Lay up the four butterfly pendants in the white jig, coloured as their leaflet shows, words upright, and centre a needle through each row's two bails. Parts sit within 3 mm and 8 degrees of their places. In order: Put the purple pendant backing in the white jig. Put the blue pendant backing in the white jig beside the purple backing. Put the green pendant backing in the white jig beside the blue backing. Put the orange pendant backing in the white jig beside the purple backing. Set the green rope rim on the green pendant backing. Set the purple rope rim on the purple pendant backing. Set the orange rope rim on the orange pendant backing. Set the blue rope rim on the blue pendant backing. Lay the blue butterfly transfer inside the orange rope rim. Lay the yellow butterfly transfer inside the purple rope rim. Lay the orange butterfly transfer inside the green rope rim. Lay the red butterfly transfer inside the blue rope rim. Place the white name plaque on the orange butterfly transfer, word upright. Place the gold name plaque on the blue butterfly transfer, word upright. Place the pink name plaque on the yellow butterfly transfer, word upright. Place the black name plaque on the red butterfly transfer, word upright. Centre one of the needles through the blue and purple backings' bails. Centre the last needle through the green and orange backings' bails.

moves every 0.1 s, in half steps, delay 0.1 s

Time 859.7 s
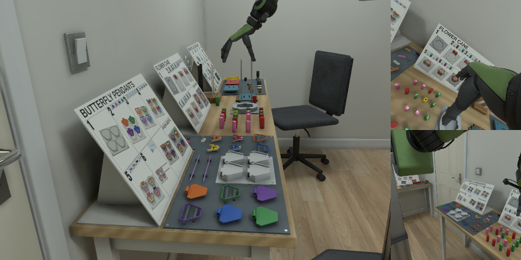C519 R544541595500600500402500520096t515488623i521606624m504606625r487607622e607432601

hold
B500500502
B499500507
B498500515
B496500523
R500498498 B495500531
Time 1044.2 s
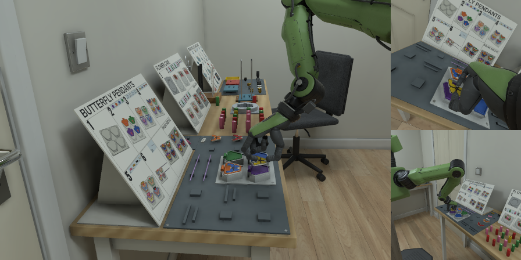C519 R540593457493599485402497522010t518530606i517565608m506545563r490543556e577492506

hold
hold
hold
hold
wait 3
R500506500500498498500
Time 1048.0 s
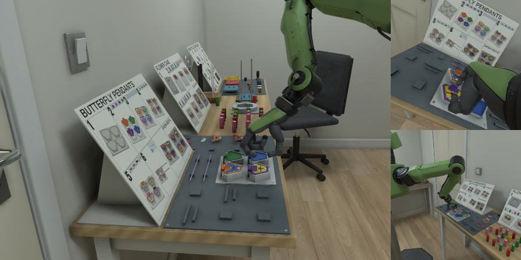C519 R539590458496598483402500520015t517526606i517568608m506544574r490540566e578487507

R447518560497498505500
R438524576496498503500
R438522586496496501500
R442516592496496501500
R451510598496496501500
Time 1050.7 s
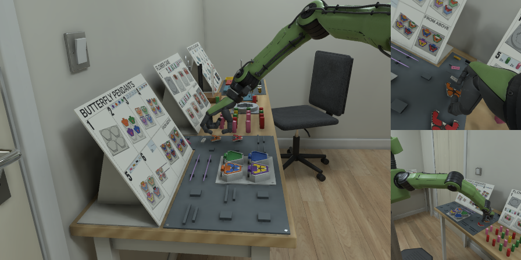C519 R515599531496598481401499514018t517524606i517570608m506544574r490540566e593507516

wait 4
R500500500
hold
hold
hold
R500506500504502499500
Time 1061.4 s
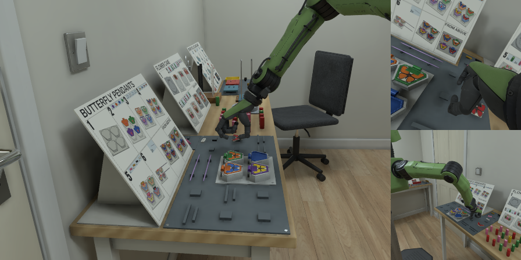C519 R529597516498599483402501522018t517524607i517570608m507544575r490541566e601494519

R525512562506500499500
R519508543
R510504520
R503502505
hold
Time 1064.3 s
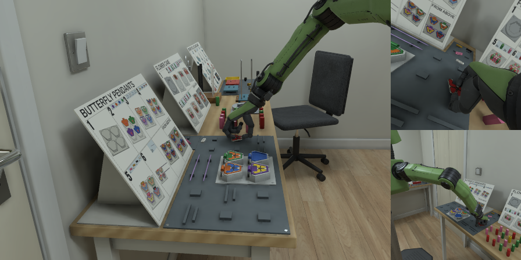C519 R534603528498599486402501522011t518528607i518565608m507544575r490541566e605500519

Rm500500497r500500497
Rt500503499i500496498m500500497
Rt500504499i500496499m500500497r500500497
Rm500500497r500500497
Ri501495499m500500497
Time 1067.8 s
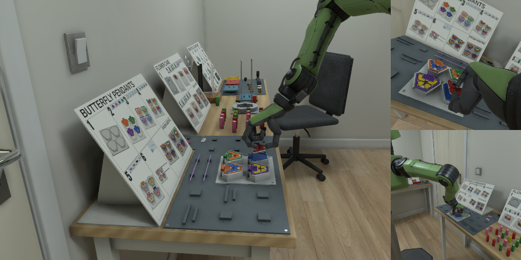C519 R543592477495598482403499524010t518528606i518563608m506544569r490541561e608496520

R500518500e500518500
R500516500e500516500
hold
hold
hold
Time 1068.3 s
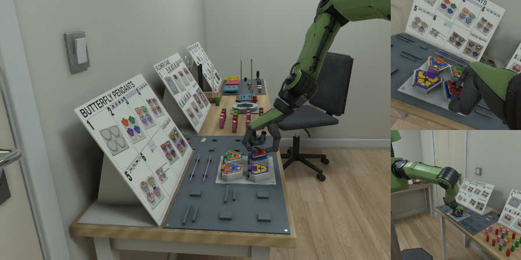C519 R543595477495598482403499525010t518528606i518563608m506544569r490541561e608499520

hold
hold
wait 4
R500504500498496500500
R500508500494494501500
R500510502492496502500
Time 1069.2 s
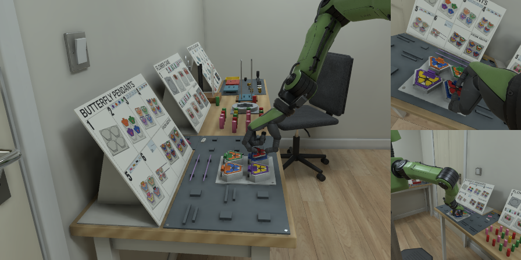C519 R543596477495598480403500522010t518528606i518563608m506544569r490541561e609500520

R500508502492496502500
R500506500
R500504500496498501500
hold
hold
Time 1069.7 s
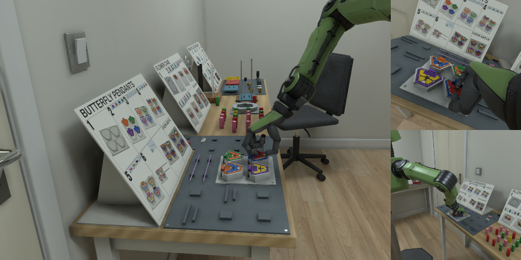C519 R543597477495597475402500520010t518528606i518563608m506544569r490541561e612502520

hold
Rt499500500i500499499
Rt501500500i500499500
Rt500498500i500502500
Rt500497501i500503500
Rt499497500
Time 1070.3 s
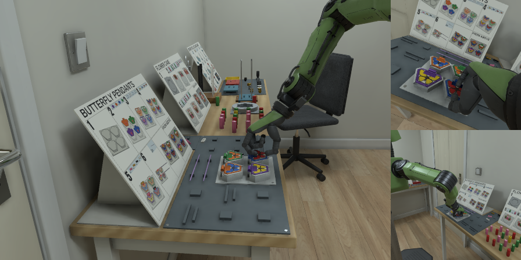C519 R543597477495597475402500520011t518527606i518564608m506544569r490541561e612502520

Rt499500500i500503500m500500503r500499502
hold
Rt500501500m500500503r500499503
Rm500500502r500500503
Rm500500502
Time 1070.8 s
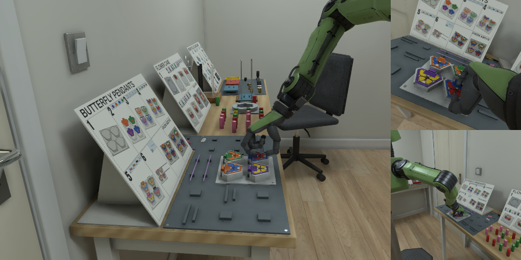C519 R543597477495597475402500520014t517526607i518568608m506544572r490540564e612502520

Rm500500502
R500494500r500500501
R500482500e502484500
R500466500e500468500
R502456500e498456500
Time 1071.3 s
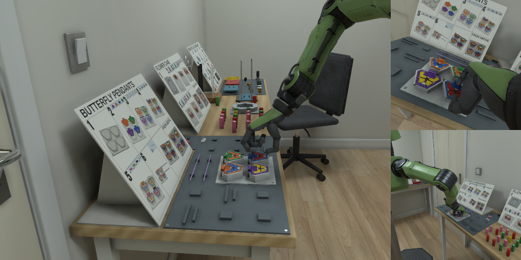C519 R543594477494597475402500520014t517526607i518568608m506543574r490540566e612498520

R502454500e502456500
R502464500e504466499
R500480500e502482500
hold
hold
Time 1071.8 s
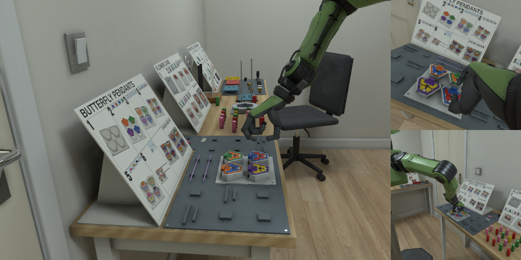C519 R544586477494597475402500520014t517526607i518568608m506543574r490540566e613491520

hold
hold
hold
B501500496
B502500486
B504500473
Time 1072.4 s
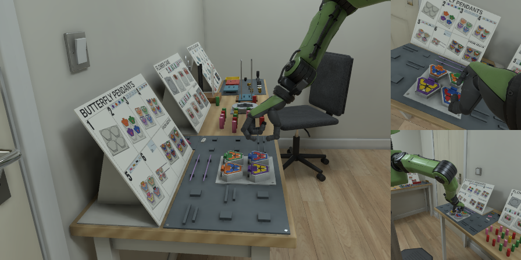C519 R544586478494597475402500522014t517526607i518568608m506543574r490540566e614491520

B507500460
B509500450
R500502502 B510499440
B511499433
B513499427
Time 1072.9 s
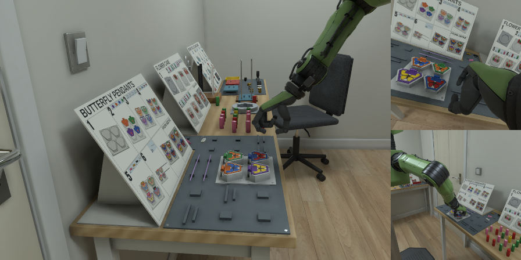C519 R558586496490597477408500540014t517526607i518568608m506543574r490540566e634491523

B513499424
B514499422
B513499424
B513499426
B512499431
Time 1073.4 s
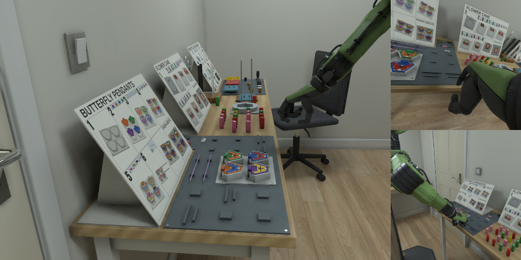C519 R582586516483597481423500564014t517526607i518568608m506543574r490540566e664491521

B511499438
B509499447
B507500458
R500498498 B505500470
B503500482
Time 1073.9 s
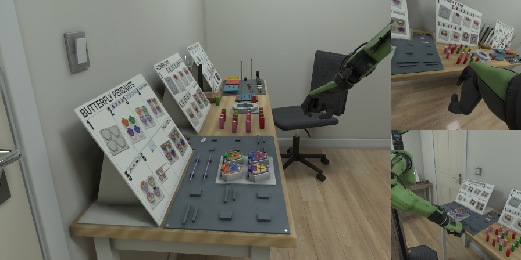C519 R601586525480597484436500577014t517526607i518568608m506543574r490540566e682491515

hold
R498498498 B500500506
B500500517
B500500529
B500500538
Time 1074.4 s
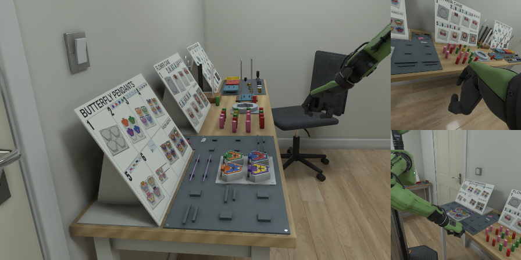C519 R597586524480597484434500575014t517526607i518568608m506543574r490540566e678491516

B500500547
B500500555
B499500563
R498498498 B499500569
B500500574
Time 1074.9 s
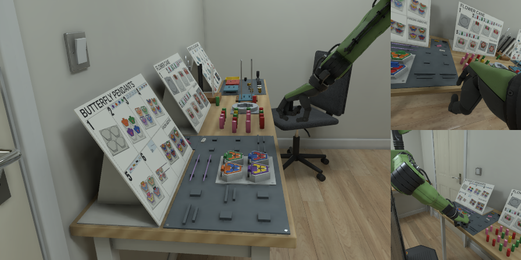C519 R571586515484597480420500560014t517526607i518568608m506543574r490540566e652491525

B500500578
B500500580
B500500581
B500500581
B499500579
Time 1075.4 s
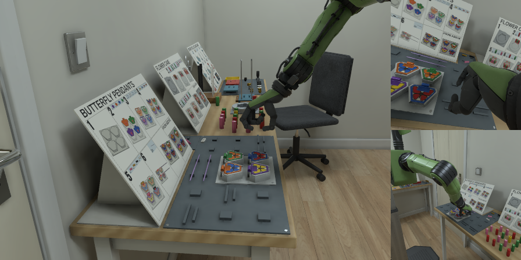C519 R539586494491597476406500533014t517526607i518568608m506543574r490540566e613491527

B499500576
B500500571
R500500500 B500500565
B500500558
B500500550
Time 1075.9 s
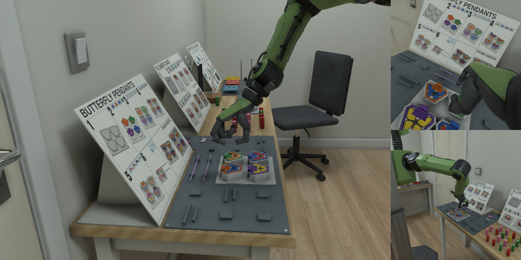C519 R518586469498597475400500508014t517526607i518568608m506543574r490540566e581491520

B500500541
B500500532
B500500522
R500502502 B500500511
hold
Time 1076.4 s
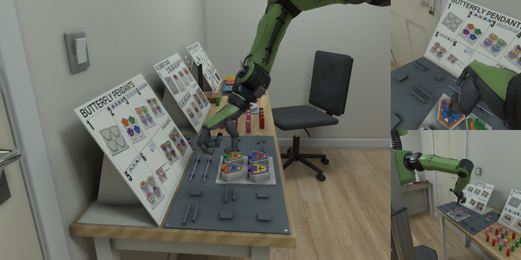C519 R512586457500597475400500498014t517526607i518568608m506543574r490540566e569491515

hold
hold
hold
hold
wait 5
R497512517497498495500t501502499i500499499
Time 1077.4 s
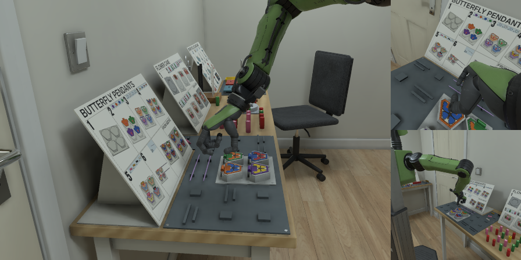C519 R512586457500597474400500498014t517526607i518568608m506543574r490540566e569491514

R493526536492498489500t500503499i500496499m500500499r500500499
R493534555488496484500t500503500i500496500m500500501r500499500
R496534570486496481500t500501500i500499500m501500500r500499500
R496526587485496479500t500503499i500497499m500500499r500500499
R496516597487498478500t500501500i500499500m500501500r500501500
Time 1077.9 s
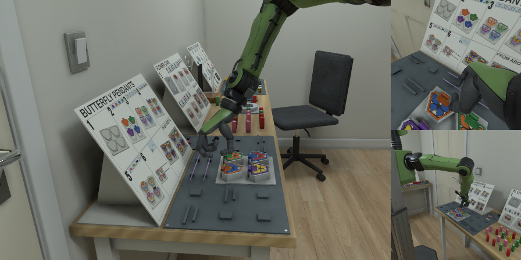C519 R511593470513593465401512494010t517529606i518565608m507543574r490540566e565488513

R493504604492502479500i500497499m499500500
R490496608494506483500t500501501i500499501m500500501r500500501
R486490609500510492500t500501500i500498500
R484488608507514496500t500501500i500500501
R481488606513518503500
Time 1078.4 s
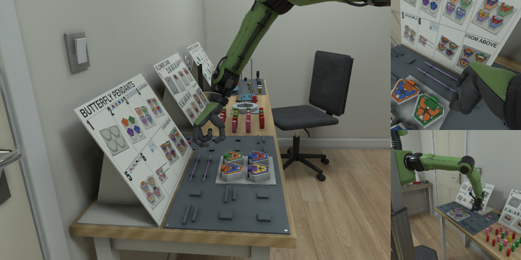C519 R508593499524588460403525498006t517531606i518562608m506543574r490540566e562486512

R479490603518520508500
R481494596521522512500
R485498587523522514500
R492502569521518512500
R498502547514514509500
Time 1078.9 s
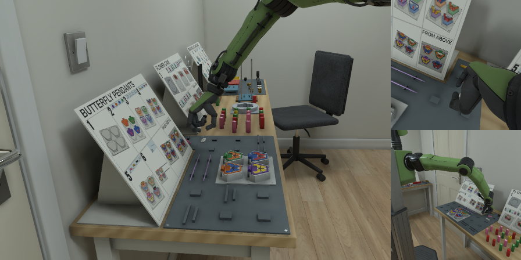C519 R503591525509596472403515520006t517532606i518563608m506543574r490540566e567489514

R499502523507508505500
hold
hold
hold
hold
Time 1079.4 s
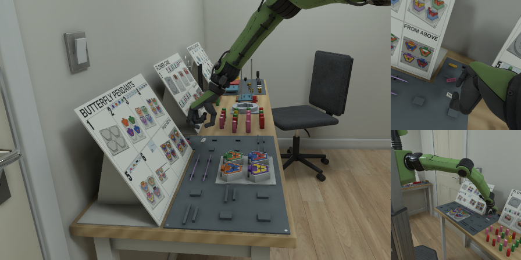C519 R503592529505597476404511525006t517532606i518563608m506543574r490540566e568490514

hold
R500500498
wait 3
R500504500
R500518500e500518500
R500532500e500532500
R498540500e500540500
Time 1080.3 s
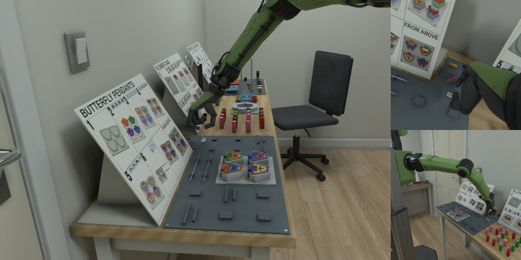C519 R503594529505597476404511525006t517532606i518563608m506543574r490540566e568493514

R498536500e498536500
R498520500e498520500
hold
R502498498
hold
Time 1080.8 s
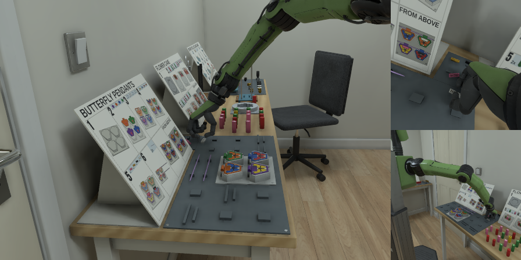C519 R503600529505597476404511525006t517532606i518563608m506543574r490540566e568498514

hold
hold
hold
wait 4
R500506498505502503500
R502512498509504504500
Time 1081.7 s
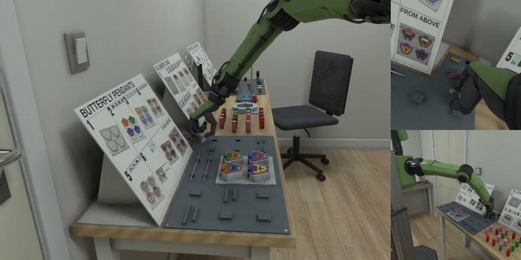C519 R503600529505597476404511525006t517532606i518563608m506543574r490540566e568498514

R502512498509504504500
R502510498509504504500
R502508498507504503500
R502504498505502503500
hold
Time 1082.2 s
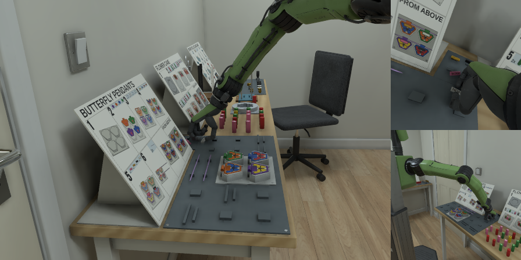C519 R503603529501599483405506529006t517532606i518563608m506543574r490540566e570500515

R500500500
hold
hold
Rt500504500i500495500
hold
Ri501494500
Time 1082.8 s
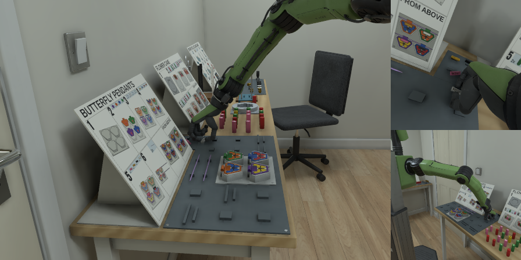C519 R503604529500599484404505529002t517534606i518559608m506543574r490540566e571500515

Rt500502500i501494499
Ri501494499
Rt500499499i500498498
Rt501502498i501497497m500500497r500500497
Rt501504497i501497497
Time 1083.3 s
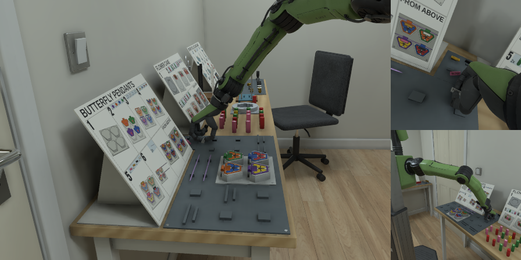C519 R503603529500599484404505529001t517534606i519556608m506543574r490540565e571500515

Rt501505498i501496499m500500497r500500497
Rm500500497r500500497
Ri500495498m500500497r500500497
Rm500500497r500500497
Rm500500497r500500497
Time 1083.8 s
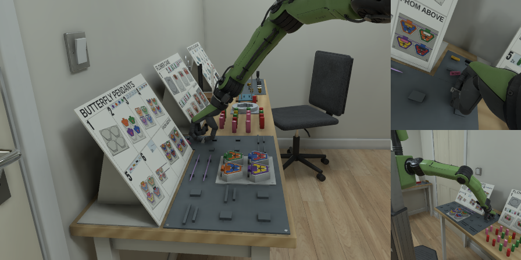C519 R503603529500599484404505529000t518534606i519556608m507544568r490540560e571500515

R500498500
R500486500m500500497r500501498e500488500
R500470500e500472500
R500456500e498458500
R502446500m500501498r500501499e496452499
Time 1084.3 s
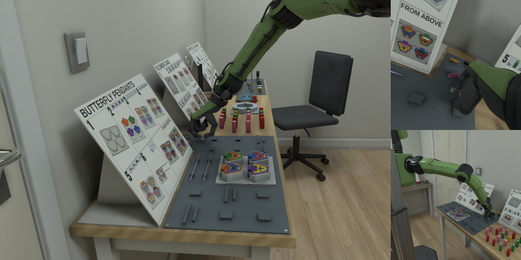C519 R503598529500599484404505529000t518534606i519556608m507544565r490541557e571494515

R502442500e493450497
R502444498e494452499
R504446497r499501499e498454498
R505448497e500456500
R505448497e500456500
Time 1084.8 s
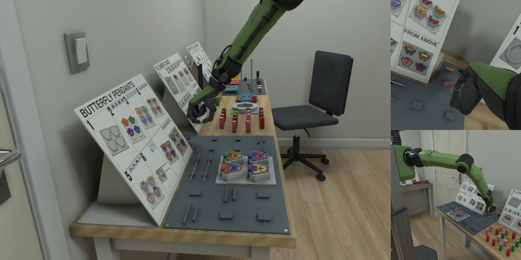C519 R502585529501599483404506529001t518534606i519556608m507545563r490543556e570481515

R505448497e500456500
R504452497e500456500
R504460497e506460501
R504474497e506474501
hold
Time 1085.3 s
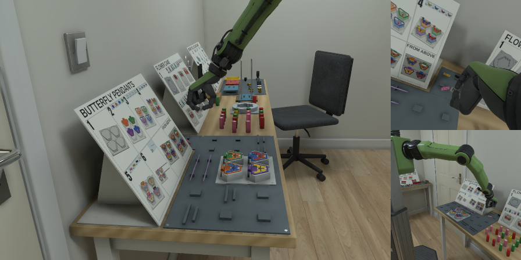C519 R503574529500599484404505529001t518534606i519556608m507545563r489543556e571470515

hold
hold
R500500500
hold
R507504492
